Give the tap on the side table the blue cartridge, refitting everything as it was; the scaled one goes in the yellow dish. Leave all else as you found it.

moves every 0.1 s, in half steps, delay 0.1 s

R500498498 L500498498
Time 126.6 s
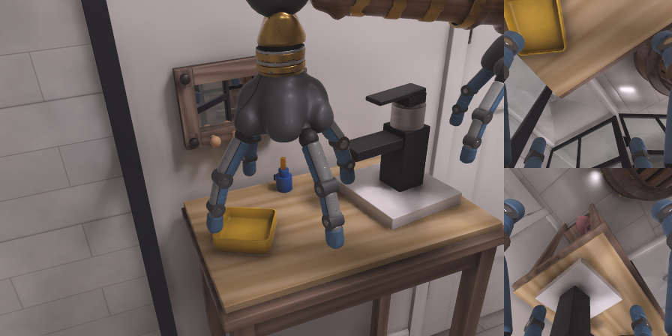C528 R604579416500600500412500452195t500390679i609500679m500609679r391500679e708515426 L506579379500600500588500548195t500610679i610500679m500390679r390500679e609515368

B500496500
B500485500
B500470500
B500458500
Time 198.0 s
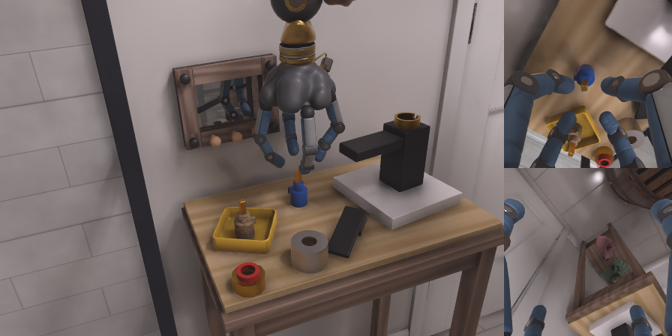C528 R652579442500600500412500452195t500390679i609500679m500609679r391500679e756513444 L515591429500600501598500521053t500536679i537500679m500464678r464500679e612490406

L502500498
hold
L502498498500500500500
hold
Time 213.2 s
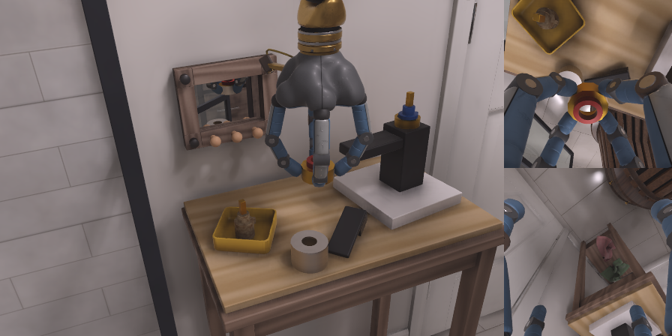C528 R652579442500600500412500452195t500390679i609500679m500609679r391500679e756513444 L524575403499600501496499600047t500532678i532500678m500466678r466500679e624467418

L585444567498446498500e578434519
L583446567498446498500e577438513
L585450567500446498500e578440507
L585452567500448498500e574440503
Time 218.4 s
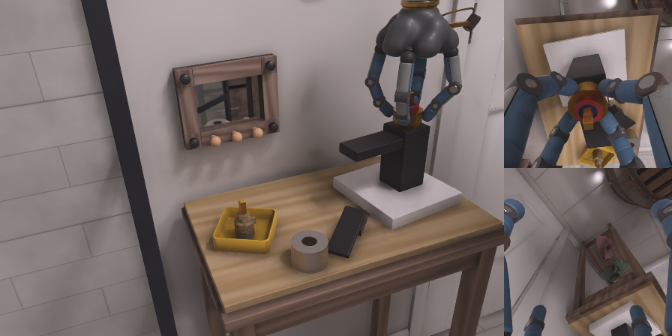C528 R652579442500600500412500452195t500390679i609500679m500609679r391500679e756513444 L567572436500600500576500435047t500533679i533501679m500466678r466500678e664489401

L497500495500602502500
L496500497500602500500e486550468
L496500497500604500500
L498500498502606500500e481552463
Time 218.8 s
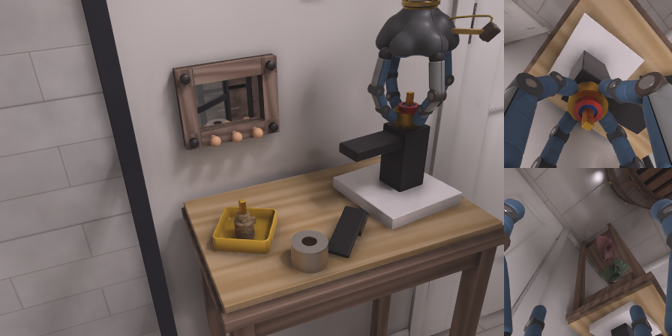C528 R652579442500600500412500452195t500390679i609500679m500609679r391500679e756513444 L567572436500600499508500400047t500533679i533501679m500466678r466500678e662500394

L498500498502608500500
L498500498500608502500e475552462
L498500498500608502500
L498500498502608500500e468548459
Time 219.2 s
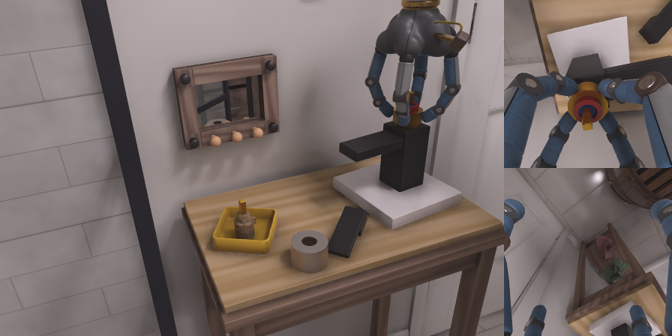C528 R652579442500600500412500452195t500390679i609500679m500609679r391500679e756513444 L566573436499600499432499427047t500533679i533501679m500466678r466500678e657512385

L498502498502596498500
L498502498502554500500
L500500498502516500500
L500500498
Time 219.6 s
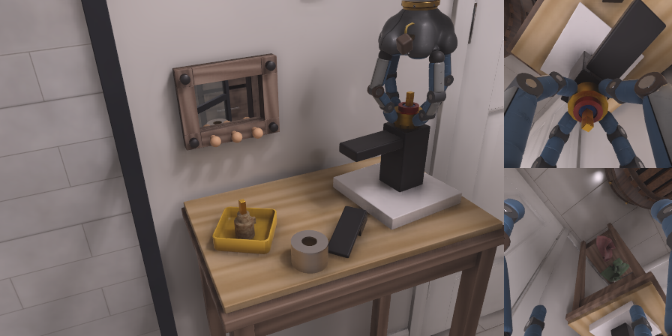C528 R652579442500600500412500452195t500390679i609500679m500609679r391500679e756513444 L566573436499600500404499474047t500533679i532500678m500466678r466500678e653518379

hold
L500500498500498500500t500492497i490500496m499510496r510500496
L498500498500494500500t500498499i498500499m500502499r502500499e501490510
L498502498500490500500t500501500i501500500m500499500r499500500e502490512
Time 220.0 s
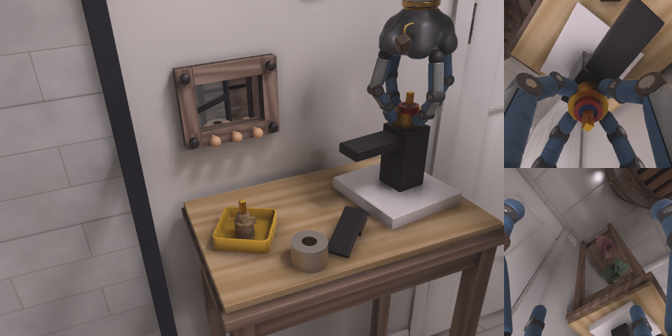C528 R652579442500600500412500452195t500390679i609500679m500609679r391500679e756513444 L566573436499600500404499472048t500533679i533500679m500466679r465500679e653517379

L500502498500488500500t500502500i501500500m500499500r499500500
L500500498500476500500t500502500i502500500m500499500r498500500
L498498498502438498500t500502500i502500500m500498500r498500500e514470528
L499498496502406498500t500505500i504500500m500495500r495500500
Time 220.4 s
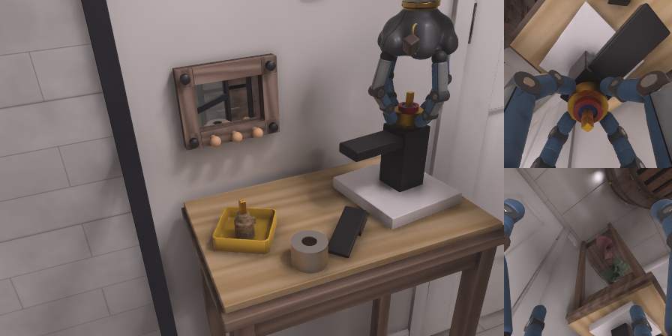C528 R652579442500600500412500452195t500390679i609500679m500609679r391500679e756513444 L566573436500600500414500449053t500536679i536501679m500463679r463500679e656514383

L500498498500396500500r497500500e526448546
L500498498500394500500i503499500m500498500
L500498498500394500500e518444545
L498498498500394500500
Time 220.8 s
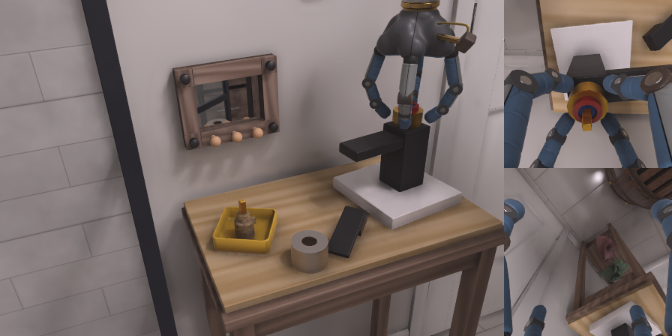C528 R652579442500600500412500452195t500390679i609500679m500609679r391500679e756513444 L566573436500600501478501402061t500540679i539500679m500460679r460500679e661503392

L500498498500394500500e510446542
L501498496500394500500
L498498498500398500500e503448537
L498498498500400500500
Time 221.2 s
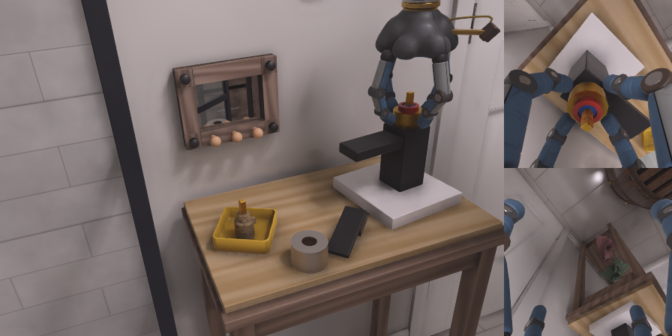C528 R652579442500600500412500452195t500390679i609500679m500609679r391500679e756513444 L566573436500600501555501417061t500540679i540500679m500460679r460500679e664491400

L498498498500398498500
L499498496500398498500e494450529
L501498496500400500500
L500498498500400500500
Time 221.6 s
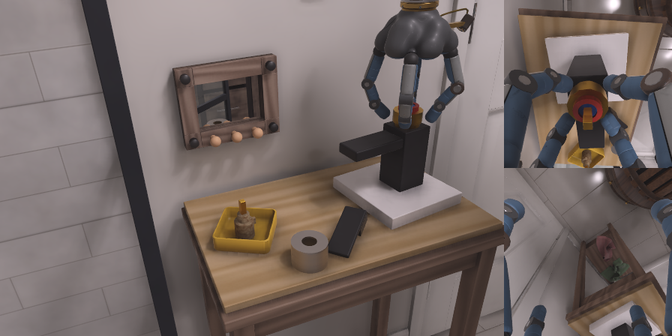C528 R652579442500600500412500452195t500390679i609500679m500609679r391500679e756512444 L566573436500600501598500480061t500540679i540500679m500460679r460500679e664480406

L499498496500400500500e490456525
L498498498500400500500
L500498498500400500500
L500498498502402500500e489460521
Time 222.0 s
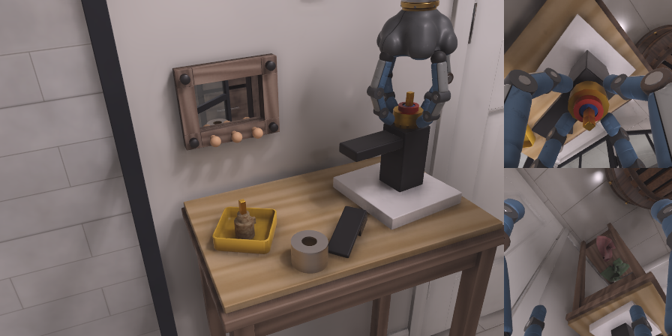C528 R652579442500600500412500452195t500390679i609500679m500609679r391500679e756513444 L566573436500600500584500554061t500540679i540500679m500460679r460500679e663471411

L499498496502404500500
L499498496500404500500
L500498498500404500500e484466516
L500500498500404498500
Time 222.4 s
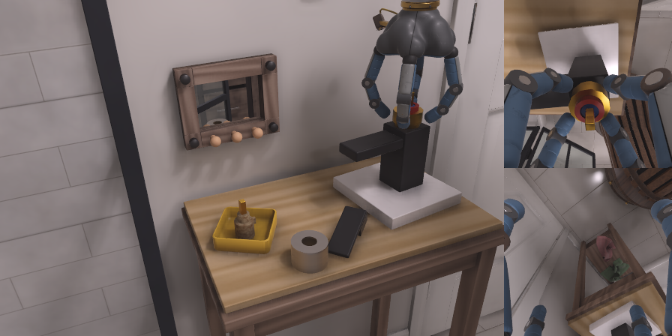C528 R652579442500600500412500452195t500390679i609500679m500609679r391500679e756513444 L566573436499600501525500597061t500540679i540500679m500460679r460500679e661463415

L498498498500404498500
L498498498500404500500e484470512
L501498496500404500500
L501498496500404500500
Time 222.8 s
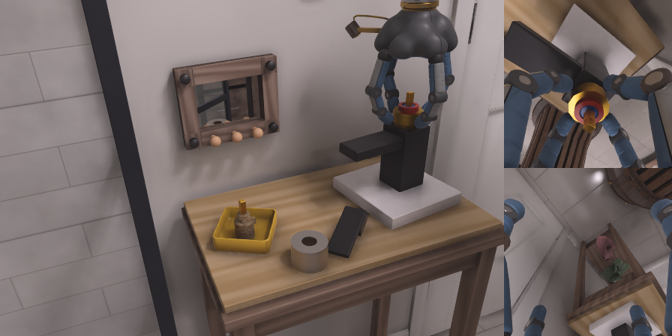C528 R652579442500600500412500452195t500390679i609500679m500609679r391500679e756513444 L566573436500600501453499588061t500540679i540500679m500460679r460500679e658455417

L500498498502406500500e482476510
L500498498502438500500
L499498496500476500500
hold
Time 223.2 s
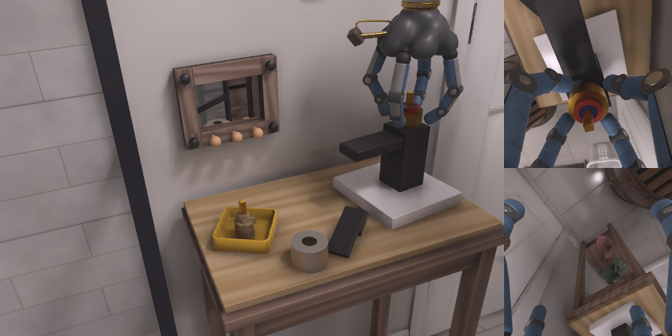C528 R652579442500600500412500452195t500390679i609500679m500609679r391500679e756513444 L566573436499600501418499557061t500540679i540500679m500460679r460500679e656451418

hold
L500500498500504500500t500497499i498500500m500502500r501500500
Lt500494499i495500500m500505500r505500500
L498500498500504500500
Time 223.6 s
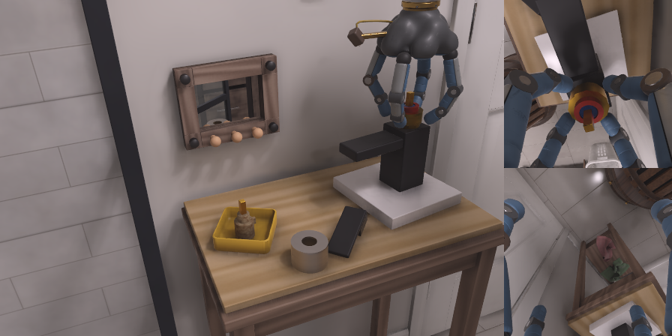C528 R652579442500600500412500452195t500390679i609500679m500609679r391500679e756513444 L566573436499600501419499559056t500537679i538500679m500462679r462500679e657452418

L498498498500510500500t500495500i495500500m500505500r505500500
L499498496500542500500t500496500i495500500m500505500r501500500
L501500496500576500500t500501500i498500500m500501500r501500500
L501500496500592500500t500496498i494500497m501507497r508500497e505528493
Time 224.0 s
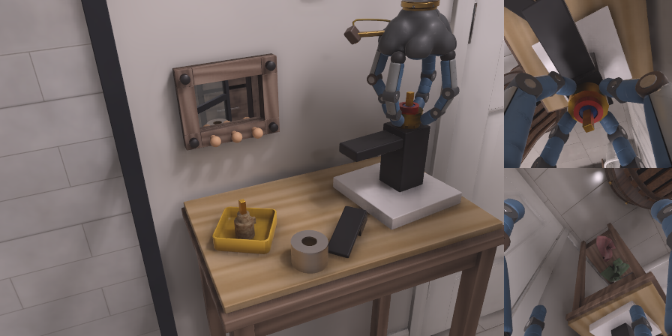C528 R652579442500600500412500452195t500390679i609500679m500609679r391500679e756513444 L566573436499600501441499581050t500534679i534500679m499465680r464500679e658455417

L501500496500596500500t500492496i488500494m501513494r514499494
L498500498500598500500t500488495i484500493m501516493r517499493e505532491
L499498496500598502500i485500493r516499493
L499498496500598502500e506534489
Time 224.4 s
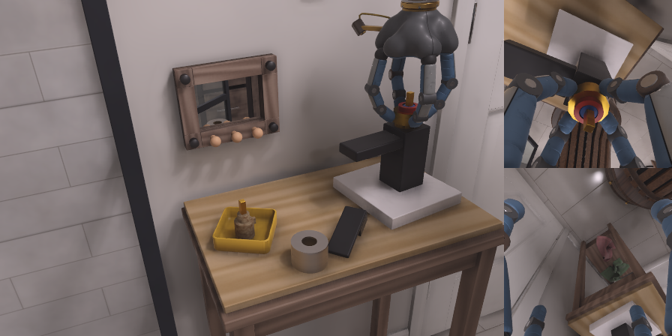C528 R652579442500600500412500452195t500390679i609500679m500609679r391500679e756513444 L566573436499600501512499599047t500533678i533500678m500467678r466500678e661461415

L499498496500598500500
L499498496500598500500
L499498496500598500500e504538484
L499498496500598500500
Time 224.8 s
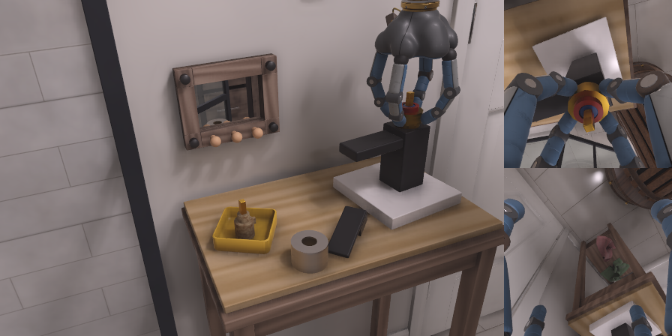C528 R652579442500600500412500452195t500390679i609500679m500609679r391500679e756513444 L566573436500600501577500564047t500533678i533500678m500467678r466500678e663469412

L499498496500598500500e502538484
L499498496500598502500
L499498496500598502500e501542480
L499498496500598500500
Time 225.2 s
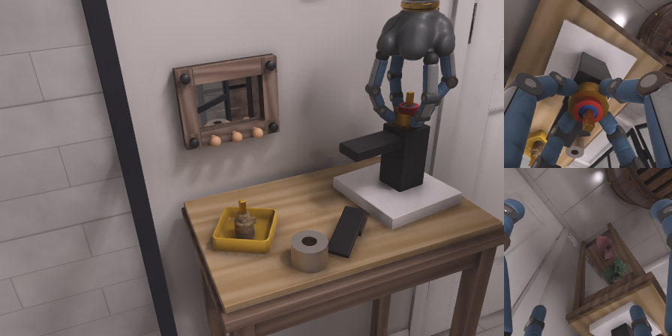C528 R652579442500600500412500452195t500390679i609500679m500609679r391500679e756513444 L567573436500600500600500494047t500533678i533500678m501467679r466500678e664478407

L499498496500600500500
L499498496500602502500m499515493r515501493e495546477
L499498496500602502500
L499498496500602500500
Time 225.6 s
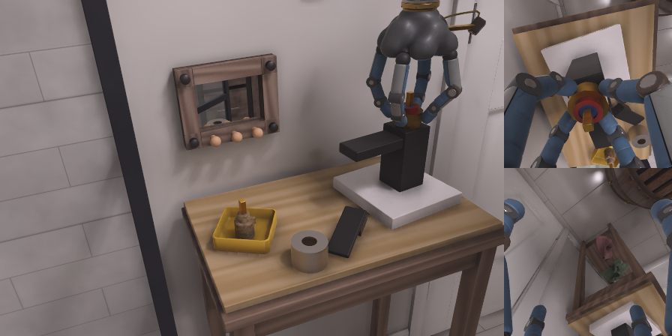C528 R652579442500600500412500452195t500390679i609500679m500609679r391500679e756513444 L567573436500600500567500426047t500533678i533500678m500466679r466500678e664489401

L497498495500602500500e488548472
L497498495500602500500
L499498496500604502500e484548467
L498498498502606502500
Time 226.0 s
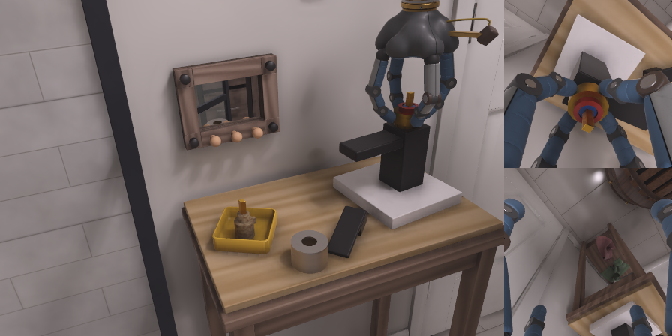C528 R652579442500600500412500452195t500390679i609500679m500609679r391500679e756513444 L567573436500600500494500400047t500533678i533500678m500466678r466500678e662500394

L498498498502606500500e477552462
L498498498500608500500
L496498497500608500500e471550461
L498498498502608500500
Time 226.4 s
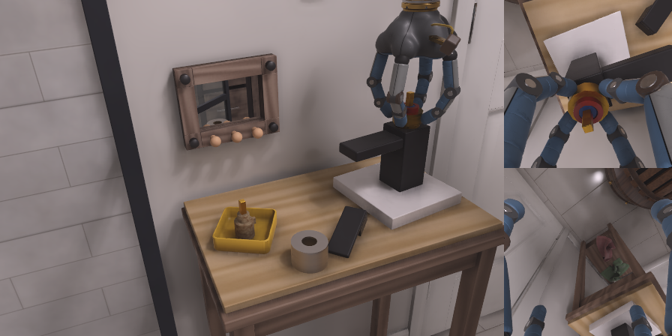C528 R652579442500600500412500452195t500390679i609500679m500609679r391500679e756513444 L566573436500600500423499436047t500533678i533499678m500466678r466500678e657512385

L498498498502594500500e471538465
L498498498502552500500i486502494r515501494
L498498498502516500500
hold
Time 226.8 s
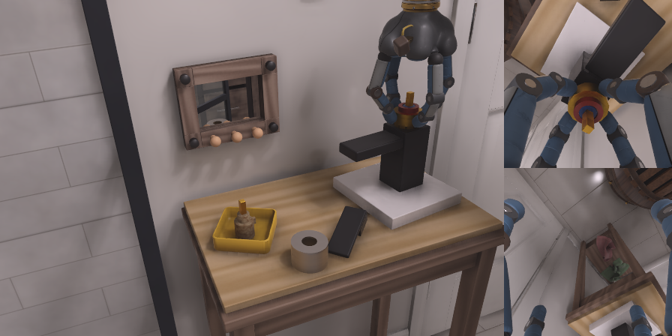C528 R652579442500600500412500452195t500390679i609500679m500609679r391500679e756513444 L566573436499600500403499476047t500533678i533500678m500467678r466500678e654517380

hold
L498498498500494500500t500493497i491501496m500510496r510500496
L498498498500490500500t500498499i498500499m500502499r502500499
L498498498500490500500t500501500i501500500m499499500r499500500
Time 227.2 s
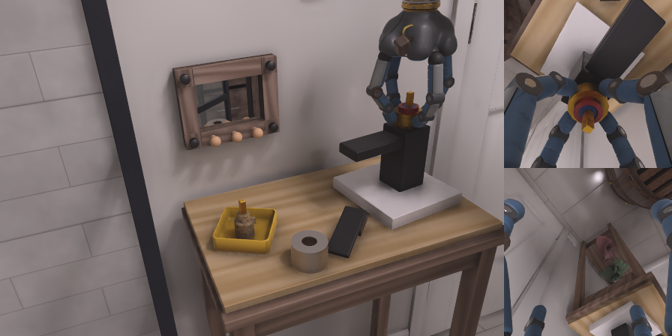C528 R652579442500600500412500452195t500390679i609500679m500609679r391500679e756513444 L566573436499600500404499473048t500533678i534500678m501466678r466499678e654517380

L498498498500482500500t500502500m499499500r498501500
L499498496502448500500t500502500i501500500m499499500r498501500e514474526
L501498496502412500500t500503500i502499500m499498500r497501500
L500498498500396498500t500503500i503499500m499498500r497500500e523448548
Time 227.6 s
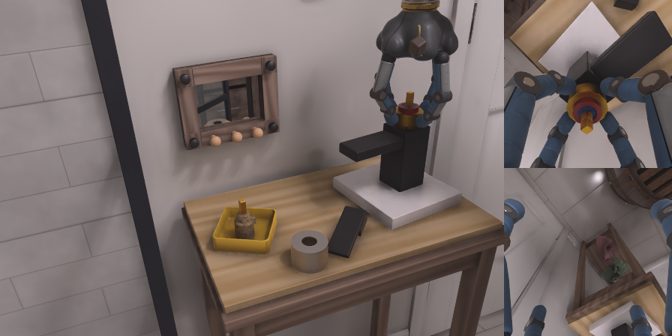C528 R652579442500600500412500452195t500390679i609500679m500609679r391500679e756513444 L566573436499600501422500438054t500536678i536500679m500463679r463500679e657512384

L500498498500394498500i503499500m500498500
L500498498500394500500t500502500i503500500e518444545
L498498498500394500500r499500500
L500498498500396500500m500499500e510446542
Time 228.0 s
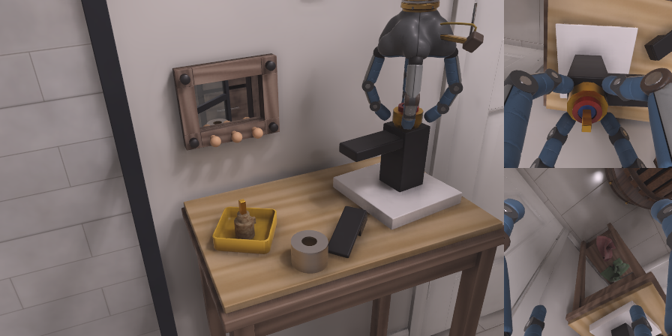C528 R652579442500600500412500452195t500390679i609500679m500609679r391500679e756513444 L566573436500600501492501400058t500539678i539500679m500461679r461500679e662500394

L501498496500398500500
L498498498500398500500
L498498498500398500500e497448534
L499498496500398498500
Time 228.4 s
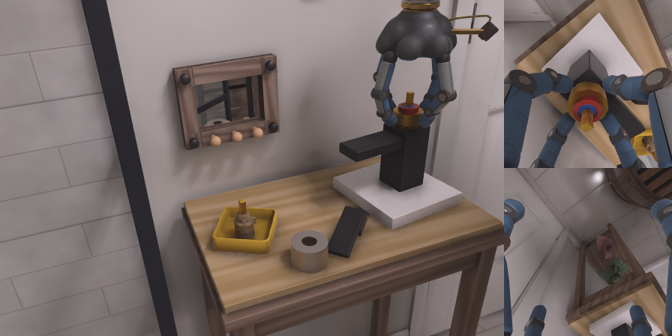C528 R652579442500600500412500452195t500390679i609500679m500609679r391500679e756513444 L566573436500600501565501424059t500539678i539500679m500461679r461500679e664489401

L501498496500400498500
L501500496500400500500e494454529
L498498498500398500500
L498498498500400500500
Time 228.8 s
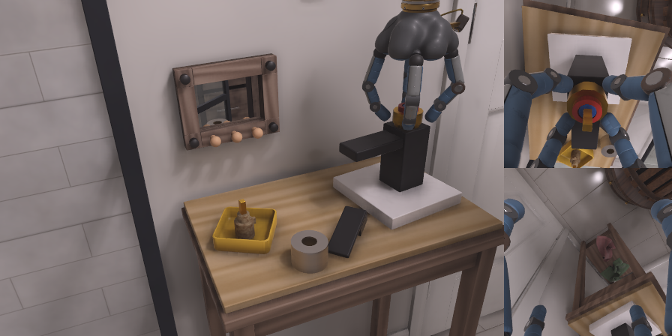C528 R652579442500600500412500452195t500390679i609500679m500609679r391500679e756513444 L566573436500600501600500492059t500539678i539500679m500461679r461500679e664478408

L498498498500402500500e489458523
L500498498500404500500
L500498498500404500500
L501498496500404500500e485462518
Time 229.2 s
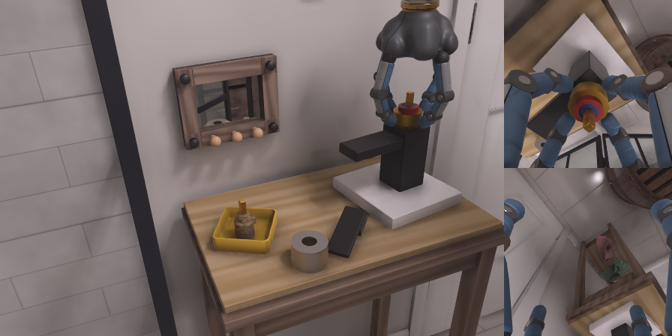C528 R652579442500600500412500452195t500390679i609500679m500609679r391500679e756513444 L566573436500600500578500562059t500539678i539500679m500461679r461500679e663469412

L499498496502404500500
L498498498502402500500
L499498496500402498500
L500498498500404498500e482466516
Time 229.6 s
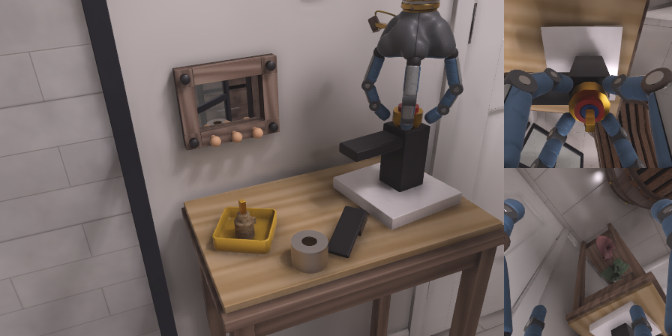C528 R652579442500600500412500452195t500390679i609500679m500609679r391500679e756513444 L566573436500600501515499599059t500539678i539500679m500461679r461500679e660461415

L500500498500404500500
L500498498500404500500
L498498498500404500500e482470512
L499498496500404500500
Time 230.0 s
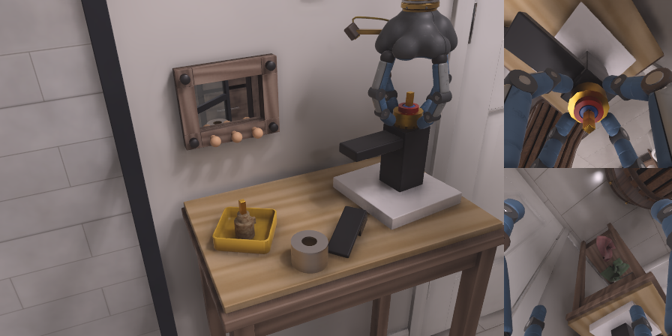C528 R652579442500600500412500452195t500390679i609500679m500609679r391500679e756513444 L566573436500600500444499583059t500539678i539500679m500461679r461500679e657454418

L500498498502422500500
L500498498500460500500
L500498498
hold
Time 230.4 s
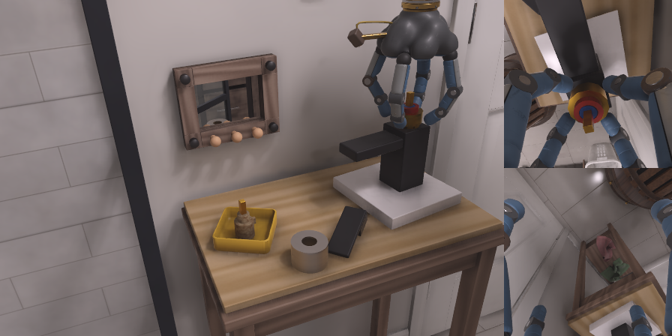C528 R652579442500600500412500452195t500390679i609500679m500609679r391500679e756513444 L566573436499600500418499557059t500539678i539500679m500461679r461500679e656452419

hold
Lt500496500i495500500m500506500r505500500
L499498496502504500500t500491500
Lt500496500r505500500
L500500498500510500500i495500500m500501499r501500500
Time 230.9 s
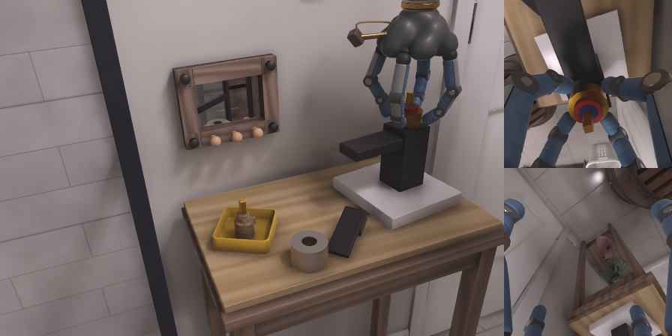C528 R652579442500600500412500452195t500390679i609500679m500609679r391500679e756513444 L566573436499600501419499559050t500534679i535500679m500464679r463500679e656452418

L500500498498542500500t500501500i495500500m500501499
L499500496500576500500t500495498i495500498m500507497r506500497e505520495
L499500496500592500500t500491497i490500495m500513495r513500495
L498498498500596500500t500488495i485501492m500518493r517499493
